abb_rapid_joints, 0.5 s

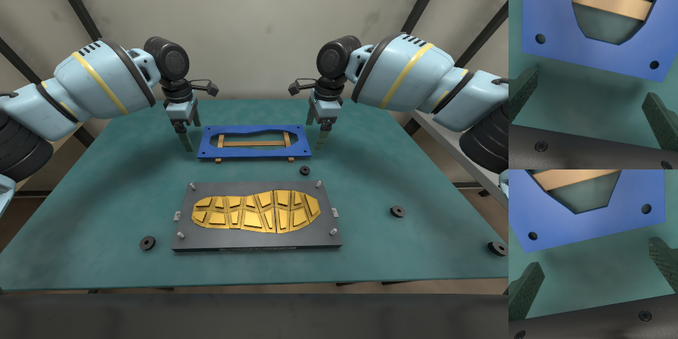R joints 124 26 -91 68 93 -92 -49, 632 -188 47, -1 -1 -100, 100 1 -1, 110. L joints 120 27 -83 71 87 -96 -45, 624 190 47, -1 0 -100, -100 -2 1, 110. Torso joints 350. Base. Head 0 52. Camera 209 0 394, 62 0 -78, 0 -100 0
T_ROB_R: MoveAbsJ [124.3,25.6,-91.4,67.7,92.7,-92.1,-48.6], vmax, fine, tool0;
T_ROB_R: g_MoveTo 109.7;
T_ROB_L: MoveAbsJ [119.9,27.4,-83.5,71.3,87.2,-95.8,-44.9], vmax, fine, tool0;
T_ROB_L: g_MoveTo 109.6;
Set_torso [349.8];
Set_base [0.0,0.0,0.0];
Set_head [0.0,51.6];

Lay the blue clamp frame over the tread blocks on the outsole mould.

T_ROB_R: MoveAbsJ [122.8,25.1,-91.6,67.6,91.5,-90.4,-49.2], vmax, fine, tool0;
T_ROB_R: g_MoveTo 110.0;
T_ROB_L: MoveAbsJ [118.4,26.7,-83.8,71.0,86.2,-94.4,-44.7], vmax, fine, tool0;
Set_base [0.1,-0.1,0.0];
